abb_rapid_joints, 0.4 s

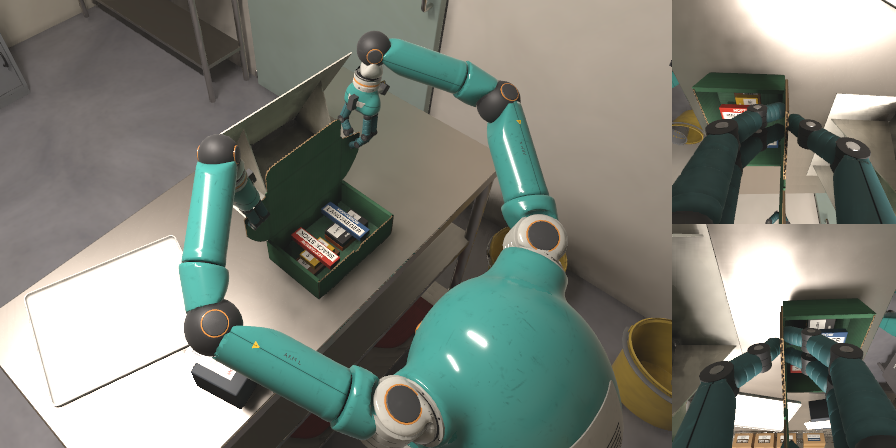R joints 130 72 -73 79 114 -101 -138, 566 -226 195, 3 21 -98, -100 1 -2, 0, tips 0 -9 145, 12 6 146, -12 6 146. L joints 132 56 -70 75 112 -99 -128, 571 94 198, 2 -22 -98, 100 -3 3, 0, tips 0 10 144, 12 -5 146, -12 -5 145. Torso joints 361. Base. Camera -66 545 1158, 41 -46 -79, -75 -67 0
T_ROB_R: MoveAbsJ [130.3,72.0,-72.5,78.6,114.1,-100.9,-138.3], vmax, fine, tool0;
T_ROB_R: g_MoveTo 0.0;
T_ROB_R: Set_thumb [0.0,-9.2,144.9];
T_ROB_R: Set_index [11.5,6.0,146.0];
T_ROB_R: Set_middle [-11.5,5.6,145.8];
T_ROB_L: MoveAbsJ [132.3,55.6,-69.8,74.5,111.8,-98.6,-128.0], vmax, fine, tool0;
T_ROB_L: g_MoveTo 0.0;
T_ROB_L: Set_thumb [0.0,9.9,144.4];
T_ROB_L: Set_index [11.5,-5.3,145.9];
T_ROB_L: Set_middle [-11.5,-5.1,145.5];
Set_torso [360.8];
Set_base [0.0,0.0,0.0];

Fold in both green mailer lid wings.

T_ROB_R: MoveAbsJ [131.1,75.8,-72.7,86.5,113.4,-97.2,-116.8], vmax, fine, tool0;
T_ROB_R: Set_thumb [0.0,4.4,138.3];
T_ROB_R: Set_index [11.5,-4.6,141.4];
T_ROB_R: Set_middle [-11.5,-4.7,141.2];
T_ROB_L: MoveAbsJ [134.3,59.1,-72.2,82.9,111.6,-94.2,-105.4], vmax, fine, tool0;
T_ROB_L: g_MoveTo 0.5;
T_ROB_L: Set_thumb [0.0,-2.3,138.5];
T_ROB_L: Set_index [11.5,4.5,141.1];
T_ROB_L: Set_middle [-11.5,3.7,141.6];
Set_base [0.1,0.0,0.0];
